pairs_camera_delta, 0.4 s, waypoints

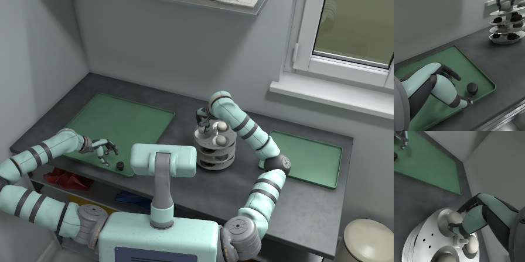R 23 -11 1457, 0 73 68, -51 -59 63, 16, tips 14 20 104, 13 59 105, 6 38 53. L -325 104 1483, 44 76 47, -37 63 -68, 33, tips 13 -8 104, 13 -70 105, 5 -36 62. Base. Camera 1155, 0 -73 -68

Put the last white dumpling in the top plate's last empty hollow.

R: position x=+0 y=+10 z=+8 grip=-15 thumb thumb_x=+0 thumb_y=+5 thumb_z=-1 index index_x=+1 index_y=-4 index_z=-1 middle middle_x=+0 middle_y=+0 middle_z=+2 | L: position x=+0 y=+0 z=+0 rotation rx=+0.0 ry=+0.0 rz=+0.1 grip=+1 thumb thumb_x=+0 thumb_y=+0 thumb_z=+0 index index_x=+0 index_y=+0 index_z=+0 middle middle_x=+0 middle_y=+0 middle_z=+0 | base forward=+0 left=+0 turn_left=+0.0
